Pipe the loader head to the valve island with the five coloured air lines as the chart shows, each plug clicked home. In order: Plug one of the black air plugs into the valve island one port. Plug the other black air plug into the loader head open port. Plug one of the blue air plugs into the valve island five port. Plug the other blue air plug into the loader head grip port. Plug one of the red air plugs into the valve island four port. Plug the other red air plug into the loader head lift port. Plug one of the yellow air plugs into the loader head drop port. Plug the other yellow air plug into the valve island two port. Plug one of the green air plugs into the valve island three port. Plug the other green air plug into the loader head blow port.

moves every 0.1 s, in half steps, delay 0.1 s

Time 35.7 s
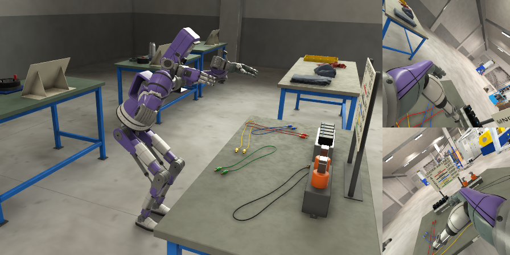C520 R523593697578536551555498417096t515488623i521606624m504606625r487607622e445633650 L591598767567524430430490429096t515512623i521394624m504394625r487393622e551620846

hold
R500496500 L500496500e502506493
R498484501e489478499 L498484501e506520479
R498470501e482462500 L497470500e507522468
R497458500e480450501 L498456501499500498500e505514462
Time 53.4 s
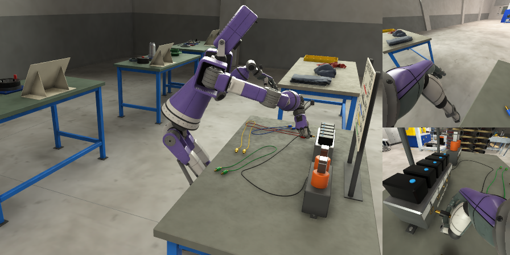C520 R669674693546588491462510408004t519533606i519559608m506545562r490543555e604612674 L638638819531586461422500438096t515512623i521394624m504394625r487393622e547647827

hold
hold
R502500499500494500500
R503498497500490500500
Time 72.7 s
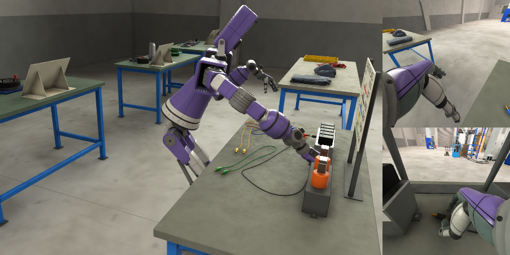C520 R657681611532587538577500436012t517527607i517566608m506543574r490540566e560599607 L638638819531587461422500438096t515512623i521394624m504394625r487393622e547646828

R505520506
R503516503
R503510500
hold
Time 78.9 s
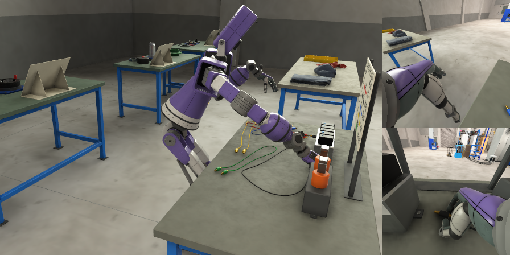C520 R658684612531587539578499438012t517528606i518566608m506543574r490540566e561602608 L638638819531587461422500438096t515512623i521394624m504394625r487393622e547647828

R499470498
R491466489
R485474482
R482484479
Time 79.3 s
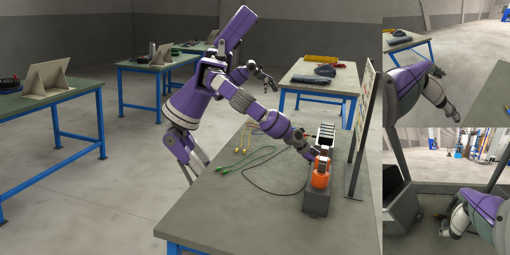C520 R656678610531587539578499438012t517527607i518566608m506543574r490540566e558598606 L638638819531587461422500438096t515512623i521394624m504394625r487393622e547647828

R482490479
R486494483
R490496488
R495498494
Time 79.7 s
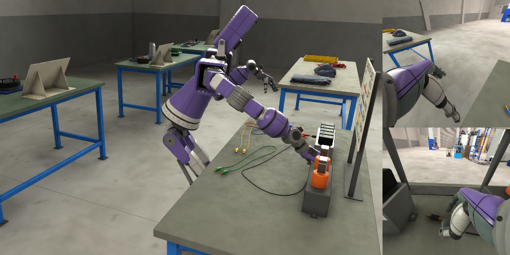C520 R654676606532587539578499438012t517527607i518566608m506543574r490540566e556596605 L638638819531587461422500438096t515512623i521394624m504394625r487393622e547647828

hold
hold
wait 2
R508506509
R518514519500500503500
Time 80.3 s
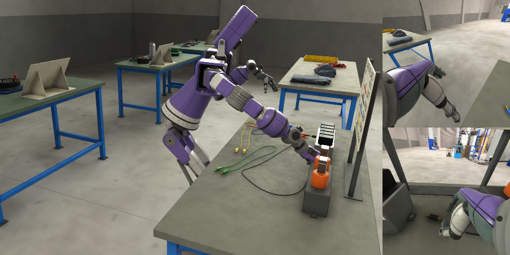C520 R654676606531587539578499438012t517527607i518566608m506543574r490540566e556596605 L638638819531587461422500438096t515512623i521394624m504394625r487393622e547647828

R519520523
R519518523
R514522517
R509522511
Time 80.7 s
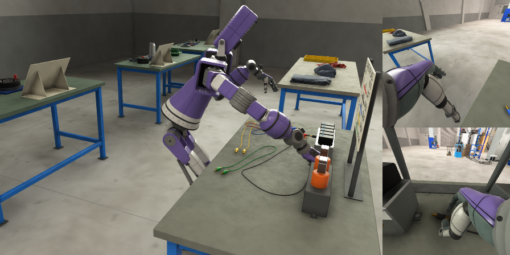C520 R658681611530587539579500438012t517527607i518566608m506543574r490540566e561600608 L638638819531587461422500438096t515512623i521394624m504394625r487393622e547647828

R505520506
R503514503
R501508502
hold
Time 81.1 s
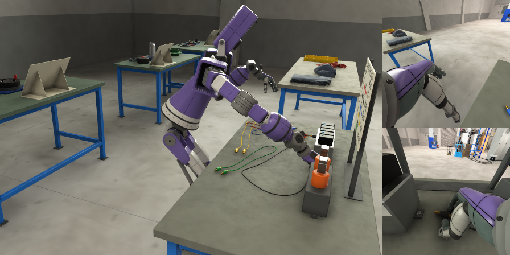C520 R658684612530587539578500438012t517527607i518566608m506543574r490540566e562602608 L638638819531587461422500438096t515512623i521394624m504394625r487393622e547647828

hold
hold
Rt500501500
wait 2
R500486500
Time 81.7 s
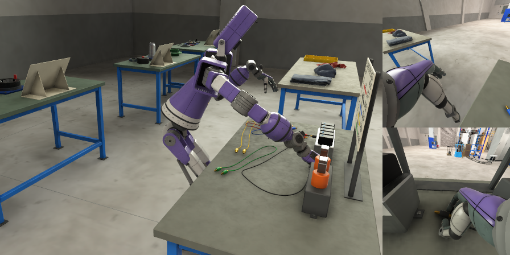C520 R658684612530587539578500438012t518528606i518566608m506543574r490540566e562602608 L638638819531587461422500438096t515512623i521394624m504394625r487393622e547647828

R499470498
R493466488
R485474482t500499500
R482482479
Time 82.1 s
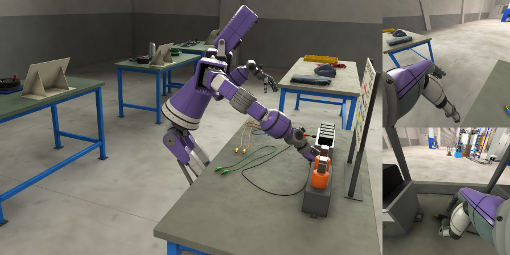C520 R657678610530587539578500438012t518528606i517566608m506543574r490540566e559598607 L638638819531587461422500438096t515512623i521394624m504394625r487393622e547647828

R482488479
R486494483
R490498488
hold
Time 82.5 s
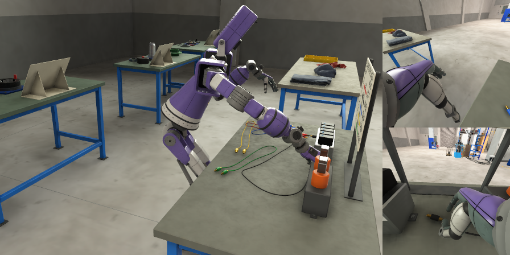C520 R654676606530587539579500438012t517527606i517566608m506543574r490540566e556596605 L638638819531587461422500438096t515512623i521394624m504394625r487393622e547647828

R497500497
hold
hold
hold
R509506511502498499500
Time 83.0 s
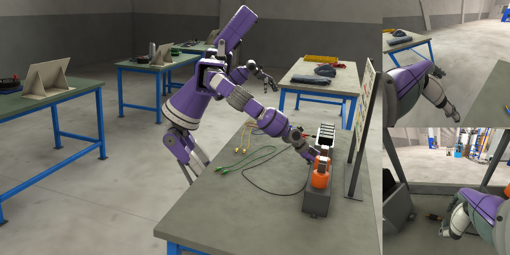C520 R653676606530587539578500438012t517527606i517566608m506543574r490540566e556596605 L638638819531587461422500438096t515512623i521394624m504394625r487393622e547647828

R517514520
R519518523
R518518521
R514522517
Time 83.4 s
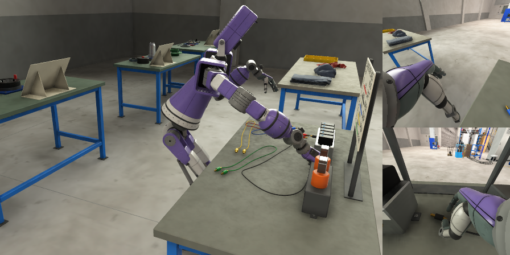C520 R657679610530587540579500439012t517527606i517566608m506543574r490540566e560599607 L638638819531587461422500438096t515512623i521394624m504394625r487393622e547647828

R509522511
R505520506
R503516503
hold
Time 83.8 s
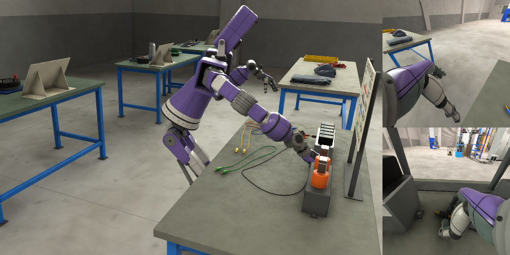C520 R658684612530587540579500439012t517527606i518566608m506543574r490540566e562602608 L638638819531587461422500438096t515512623i521394624m504394625r487393622e547647828

hold
hold
hold
hold
R500486500
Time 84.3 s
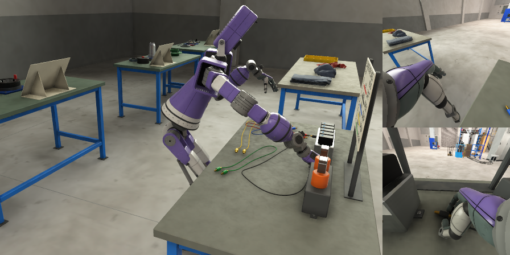C520 R658684612530587540579500439012t518527606i518566608m506543574r490540566e562602608 L638638819531587461422500438096t515512623i521394624m504394625r487393622e547647828

R499470498t499500500
R492466491
R485474482
R482482476
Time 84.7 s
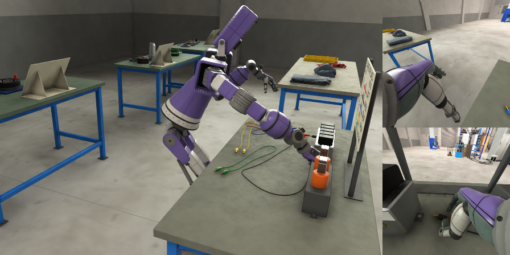C520 R657678610531587539579500439012t517527606i518566608m506543574r490540566e558598607 L638638819531587461422500438096t515512623i521394624m504394625r487393622e547647828

R484490477t501500500
R486494483
R490496488
R495498494
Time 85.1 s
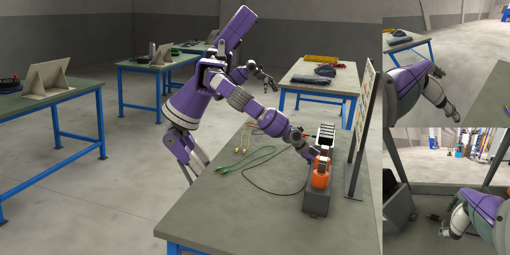C520 R654676606531587540579500439012t518527606i518566608m506543574r490540566e556596605 L638638819531587461422500438096t515512623i521394624m504394625r487393622e547647828

hold
hold
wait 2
R508506509500498500500
R514514520
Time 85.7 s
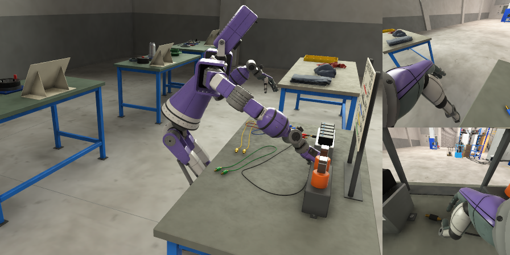C520 R654677606530587540579500439012t518527606i518566608m506543574r490540566e557596606 L638638819531587461422500438096t515512623i521394624m504394625r487393622e547647828

R518518524500498500500
R518520521
R514520517
R510522512
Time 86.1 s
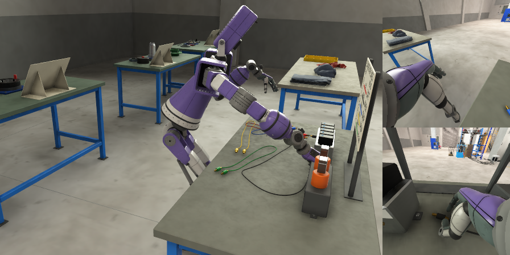C520 R657681611530587540580500440012t518527606i518566608m506543574r490540566e560600608 L638638819531587461422500438096t515512623i521394624m504394625r487393622e547647828

R505520506
R503516503
R501508502
hold
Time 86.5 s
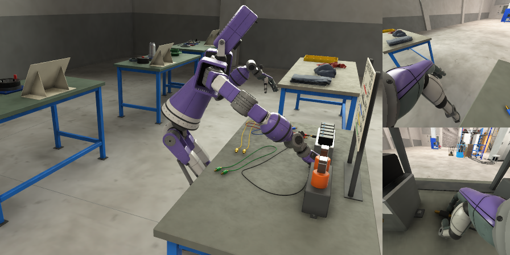C520 R658684612530587540580500440012t518528606i518566608m506543574r490540566e562602608 L638638819531587461422500438096t515512623i521394624m504394625r487393622e547647828

hold
hold
Rt499500500
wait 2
R500486500
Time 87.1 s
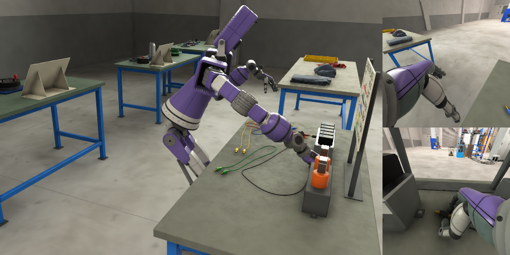C520 R658684612530587540580500440012t518528606i518566608m506543574r490540566e562602608 L638638819531587461422500438096t515512623i521394624m504394625r487393622e547647828

R497470497
R491466489
R485472482
R484482477
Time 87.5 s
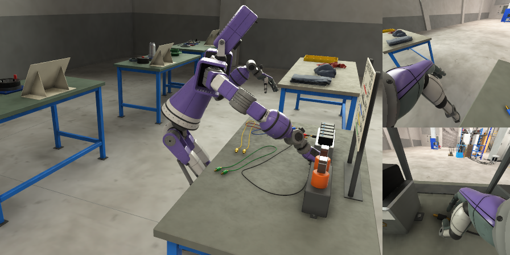C520 R656678610530587540580500440012t517528606i518566608m506543574r490540566e559598607 L638638819531587461422500438096t515512623i521394624m504394625r487393622e547647828

R484490477
R486496483
R490496488
hold
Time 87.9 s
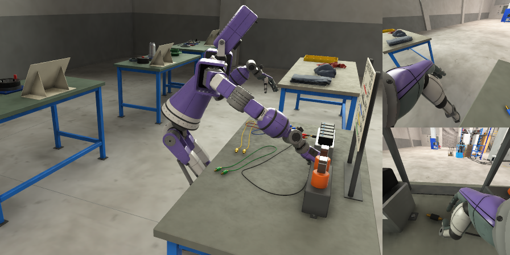C520 R654676606530587540580500440012t517528606i517566608m506543574r490540566e556596605 L638638819531587461422500438096t515512623i521394624m504394625r487393622e547647828

hold
hold
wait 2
R508508509
R514514520
